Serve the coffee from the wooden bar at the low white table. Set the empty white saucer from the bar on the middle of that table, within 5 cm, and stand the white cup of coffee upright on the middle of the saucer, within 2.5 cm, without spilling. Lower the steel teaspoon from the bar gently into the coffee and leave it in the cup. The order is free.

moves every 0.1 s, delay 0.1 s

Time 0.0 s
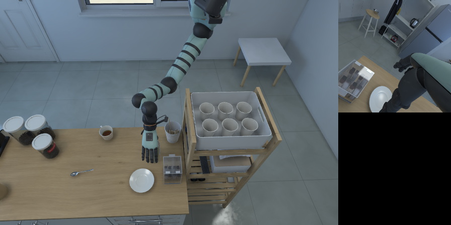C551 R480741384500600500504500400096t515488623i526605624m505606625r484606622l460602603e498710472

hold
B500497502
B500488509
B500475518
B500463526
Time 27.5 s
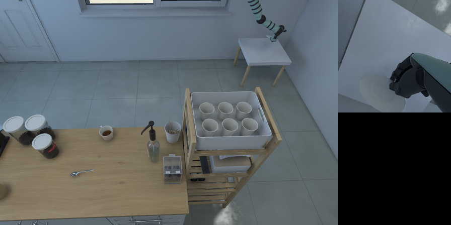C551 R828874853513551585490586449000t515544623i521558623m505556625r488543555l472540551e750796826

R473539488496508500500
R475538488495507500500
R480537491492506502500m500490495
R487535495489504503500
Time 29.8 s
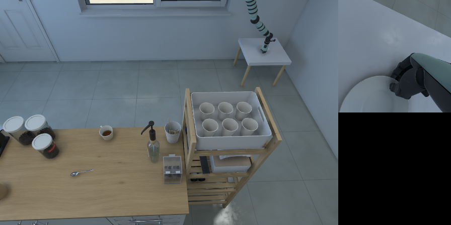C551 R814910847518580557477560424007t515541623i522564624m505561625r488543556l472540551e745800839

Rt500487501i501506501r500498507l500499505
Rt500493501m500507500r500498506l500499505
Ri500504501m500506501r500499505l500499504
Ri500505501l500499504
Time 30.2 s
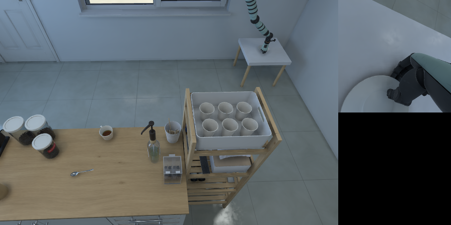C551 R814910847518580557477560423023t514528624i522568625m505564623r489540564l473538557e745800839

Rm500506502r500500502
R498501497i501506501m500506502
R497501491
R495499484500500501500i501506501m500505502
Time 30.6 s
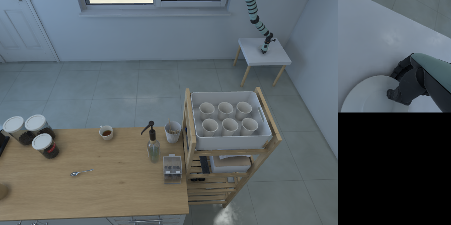C551 R814910845518580557477560423024t514528624i522569625m505566624r489540566l473538560e744800839

R494487482
R495474484i500505501
R498465484501497499500i500498500m500497500
R504461480500494497500i500495500m500495499
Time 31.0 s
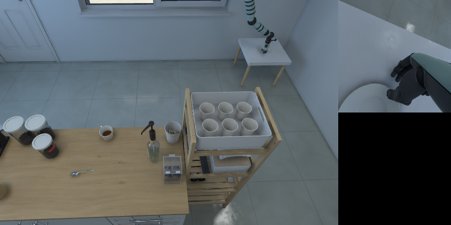C551 R812902839517580557477560423029t514528624i523575626m505570626r489540566l473538560e737803837

R509467468500489495500i499494499
R512476460500484494500i500495499
R513479453498483493500i500496500
R512478453497483492500i500497500
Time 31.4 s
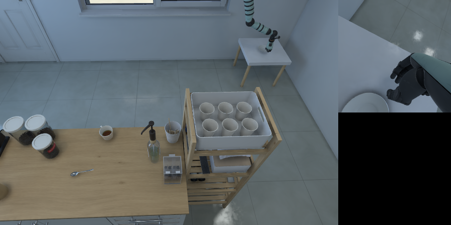C551 R816888824512579560496560420024t514528624i522568625m505566625r489540566l473538560e731805833

R509479454496484492500
R508479454495484493500
R507477455494485493500
R506476454493485492500
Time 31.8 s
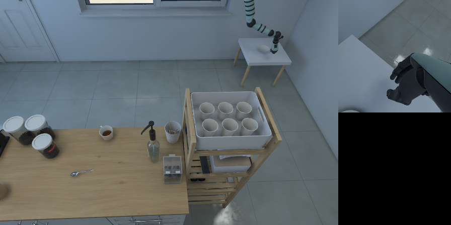C551 R820879803506582557523554419023t514528624i522566625m505566625r489540566l473538560e733804827

R503476455492486492500
R502476455492486493500
R502474456491486493500
R502473456490487493500
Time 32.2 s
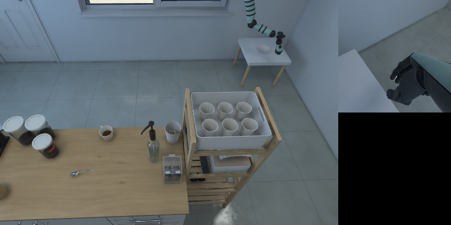C551 R822868783504588548547540421023t514528624i522566625m505566625r489540566l473538560e733803820

R500473458490488494500
R499472458489488494500
R498471458488488494500
R497470460488488494500
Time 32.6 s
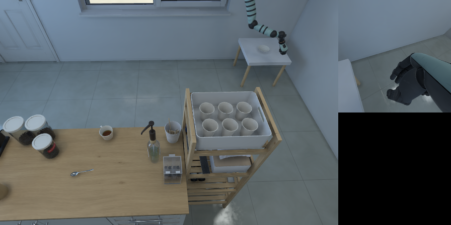C551 R822854761506595531567519428023t514528624i522566625m505566625r489540566l473538560e733800811

R497468461488488494500
R496467462487489495500
R495466463487489495500
R494466465487488495500
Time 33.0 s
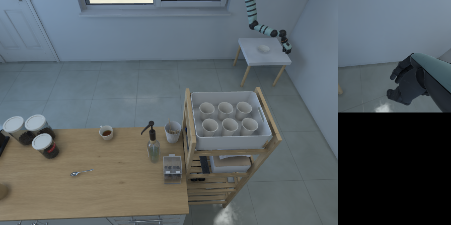C551 R820840743510599513580500440023t514528624i522566625m505566625r489540566l473538560e733797803

R493464466486488496500
R493463469486489496500
R493463472487489496500
R491462473486489496500
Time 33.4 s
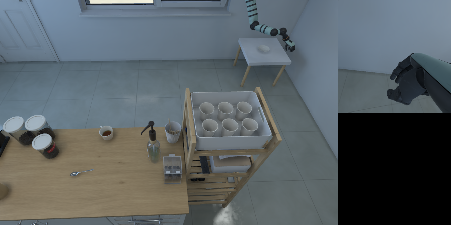C551 R818825730515599496588485454023t514528624i522566625m505566625r489540566l473538560e732795797

R491461476486489496500
R491462480487489497500
R491463482487489498500
R490466485488489498500
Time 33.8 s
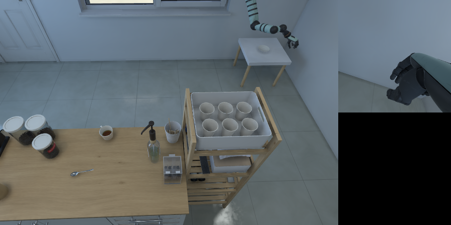C551 R813806718523594476593472477023t514528624i522566625m505566625r489540566l473538560e729789786

R492474490491491498500
R495482494495494499500
R499492498498497500500
R500498499
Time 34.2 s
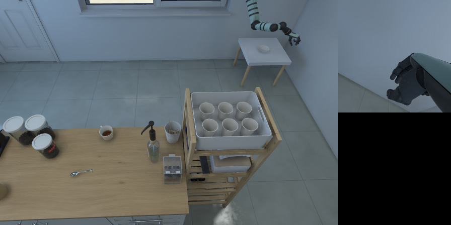C551 R811797715527591469594468490023t514528624i522566625m505566625r489540566l473538560e728785781

hold
hold
R500499499
R500495500e500496501
R500487500e499488501
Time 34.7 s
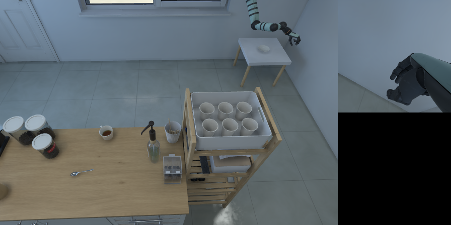C551 R811797715527591470594469490023t514528624i522566625m505566625r489540566l473538560e728784781

R500480500e500481500
R500477500e500479500
R500479500e500480501
R500486500e499484502
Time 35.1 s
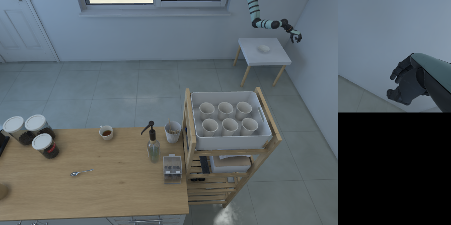C551 R811788715527591470594468489023t514528624i522566625m505566625r489540566l473538560e728775781

R500495500
hold
R500500500
hold
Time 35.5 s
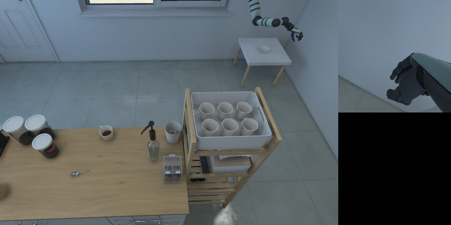C551 R811786715527591470594469490023t514528624i522566625m505566625r489540566l473538560e728774781

hold
B499499499
B497497495
B492493488
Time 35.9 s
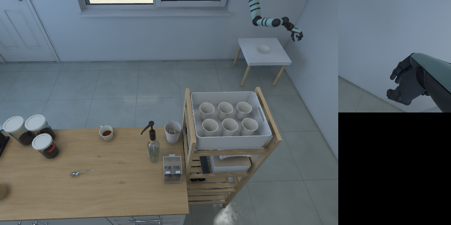C551 R811786714527591470594469489023t514528624i522566625m505566625r489540566l473538560e728774780

B487488480
B482482472
B476478464
B471474457
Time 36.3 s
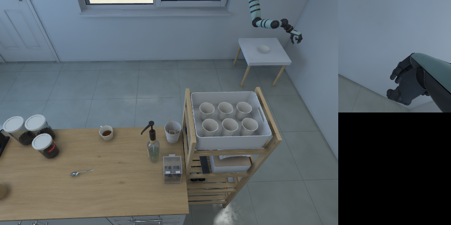C551 R802785698525591468593468483023t514528624i522566625m505566625r489540566l473538560e723774767

B467470450
B463467444
B459464439
B455461434
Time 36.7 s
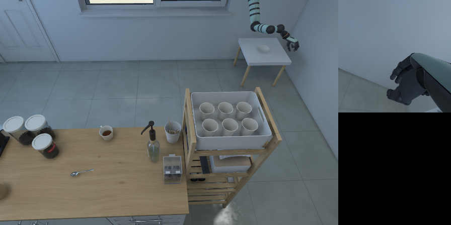C551 R778785663519591464589468468023t514528624i522566625m505566625r489540566l473538560e711774743

B452459430
B450458427
B449457425
B447455423
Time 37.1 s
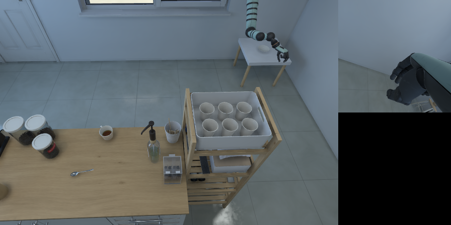C551 R743785627512591461582468451023t514528624i522566625m505566625r489540566l473538560e694773722

B446455422
B446455421
B447455422
B449456424
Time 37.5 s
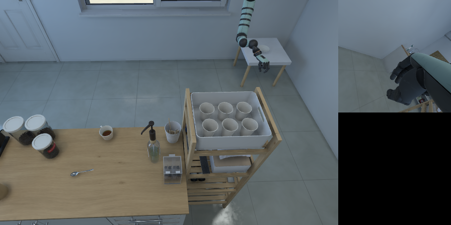C551 R681785590501591459565468431023t514528624i522566625m505566625r489540566l473538560e657773692

B450457427
B453459430
B456462434
B459464438
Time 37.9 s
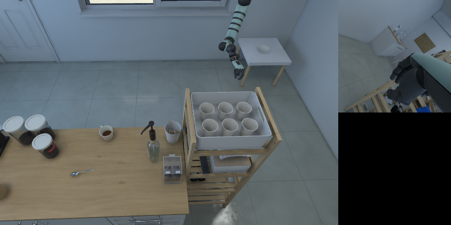C551 R625785572492591460548468418023t514528624i522566625m505566625r489540566l473538560e625773677

B462467444
B467471451
B471474457
B476478464
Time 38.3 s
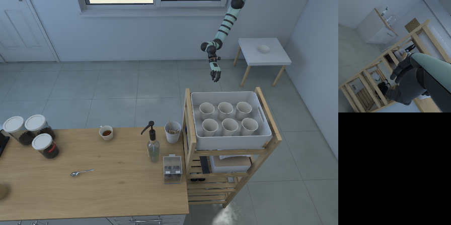C551 R586785568486591462536468412023t514528624i522566625m505566625r489540566l473538560e605773672

B481483471
B487488479
B492492487
hold
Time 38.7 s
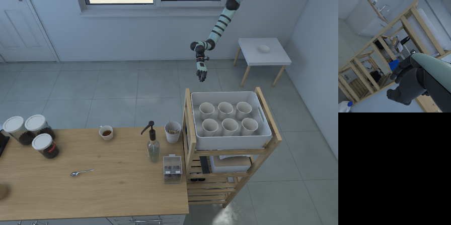C551 R562785568483591463527469409023t514528624i522566625m505566625r489540566l473538560e590773671

B499497499
B498494500
B496488499
B495483498
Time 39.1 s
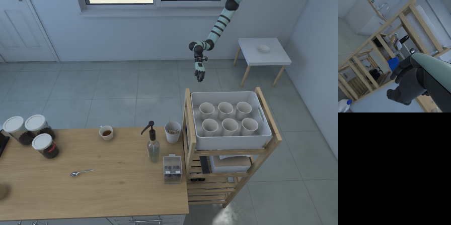C551 R559786567482591463526469409023t514528624i522566625m505566625r489540566l473538560e587774668

B493479497
B491475497
B490471497
B488466497
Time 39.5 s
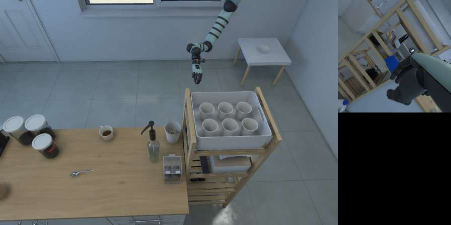C551 R552786561482591464526469409023t514528624i522566625m505566625r489540566l473538560e582774662

B487462496
B486459495
B485455495
B483451495
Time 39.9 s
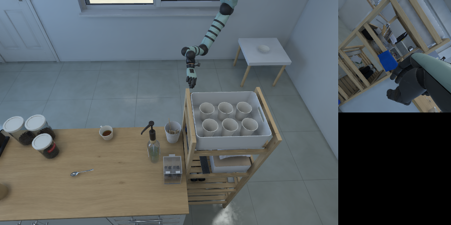C551 R538785546482591464524469408023t514528624i522566625m505566625r489540566l473538560e568774645

B482448494
B481446494
B480443494
B480440494
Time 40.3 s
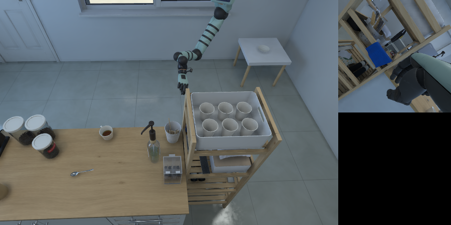C551 R520785528481591464523469408023t514528624i522566625m505566625r489540566l473538560e551774626

B479438493
B478436493
B477434493
B477433493
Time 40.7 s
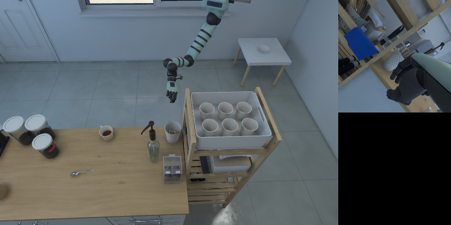C551 R498785506480591465521469407023t514528624i522566625m505566625r489540566l473538560e531774603

B477432492
B476431492
B476431492
B476431493
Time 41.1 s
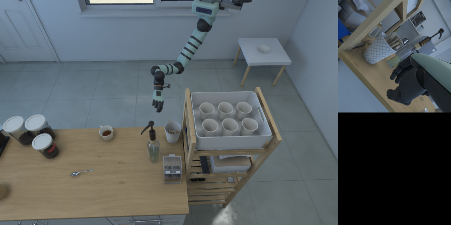C551 R474785484479591465519468407023t514528624i522566625m505566625r489540566l473538560e509774580

B476431493
B476432492
B477433492
B478434493
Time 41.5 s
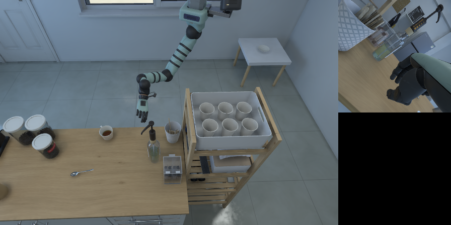C551 R452785464479591465517468407023t514528624i522566625m505566625r489540566l473538560e492774563

B478435493
B478437493
B479439493
B480442494
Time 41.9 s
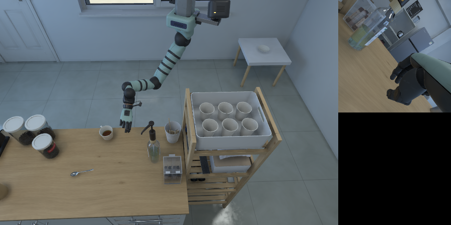C551 R425785441478591466514469406023t514528624i522566625m505566625r489540566l473538560e465774536

B481444494
B482447494
B483450495
B484454495
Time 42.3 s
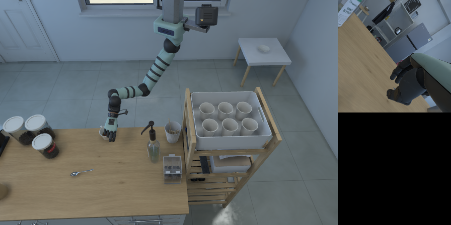C551 R404785425477591466513468406023t514528624i522566625m505566625r489540566l473538560e446774519

B485457495
B486461496
B488465496
B490469497
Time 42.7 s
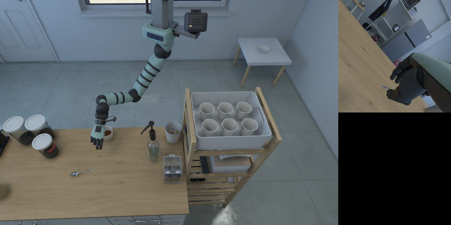C551 R388785412477591467511469406023t514528624i522566625m505566625r489540566l473538560e432773507

B491473497
B492477497
B494482498
B496487499
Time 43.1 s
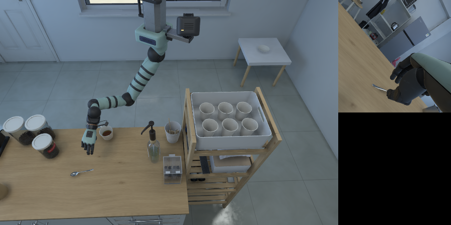C551 R379785405476591467511469406023t514528624i522566625m505566625r489540566l473538560e426773501

B497491499
hold
hold
hold
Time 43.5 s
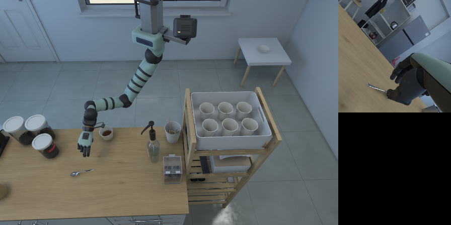C551 R376785403476591467510469406023t514528624i522566625m505566625r489540566l473538560e422773498

hold
hold
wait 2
Rt500494501i500507502m500495497
Rt500481502i502521503m500482482
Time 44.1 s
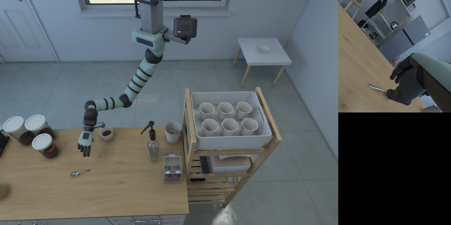C551 R376785403476591467510469406023t515528624i522566625m505565625r489540566l473538560e422773498

Rt500469501i503531501m500478464
Rt501467498i503530498m500485458
Rt501476496i502519496m500496472
Rm500499487
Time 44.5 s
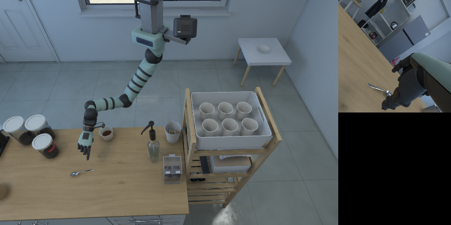C551 R376785403476591467510469406061t515496625i525600626m505543585r489540566l473538560e422774498

Rm500499494
Rm500500495
hold
hold
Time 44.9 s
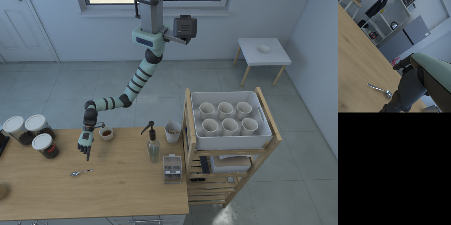C551 R376785403476591467510469406069t515488623i525600626m505543574r489540566l473538560e422774498

hold
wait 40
R498505494503500499500t500504502i500502500
R495512486506500498500t500511502i500498500
R492518477509499498500t500514502i500494500
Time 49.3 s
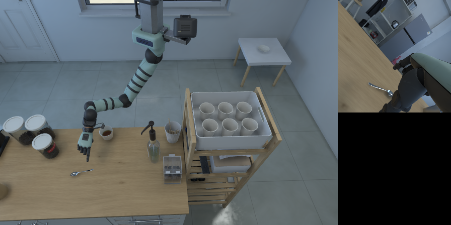C551 R375787401477593470510472405068t515489623i526602626m505544574r489540566l473538560e422773497

R490523472513499497500t500514498i499491500
R490524470514500497500t500511494i499490499
R491523471513500498500t500510489i499490494
R494519479510499498500t500509487i499490490
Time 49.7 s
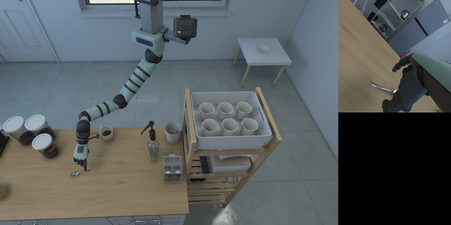C551 R371799388483598490510492401042t516509619i524588624m505544574r489540566l473538560e417757482

R496512486506500499500t500510489i500490486
R497506494t500510494i500491489
Rt500511498i499491494
Rt500507499i499490498
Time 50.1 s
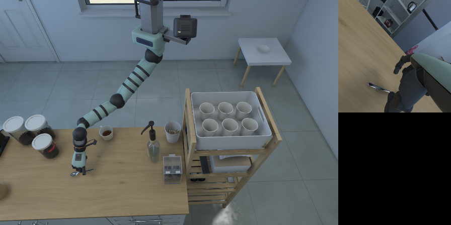C551 R370802385484599496510497401026t516519609i524576611m505544574r489540566l473538560e416752478

Ri500495500
Ri500495500
Ri500497500
hold
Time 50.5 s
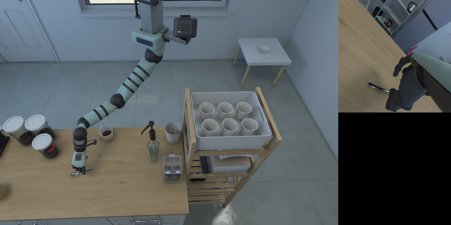C551 R370802385484599495510497401016t516525608i523568610m505544574r489540566l473538560e416752478

hold
R503508501t500501500i500497499m500500499l500500499
R507516502t500500501i500500499m500500501l500499500
R509522503501499500500t500501500i500499499m500500501
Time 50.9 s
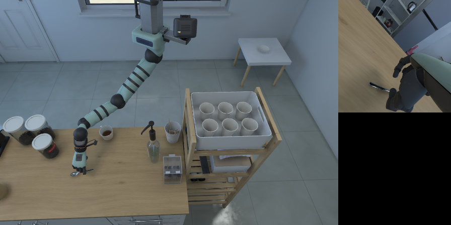C551 R371806385484599495510497401014t516525608i523565609m505544574r489540566l473538559e417754479

R508523503i500501500
R506519502i500501501
R504516501m500500499l500501500
R501511500
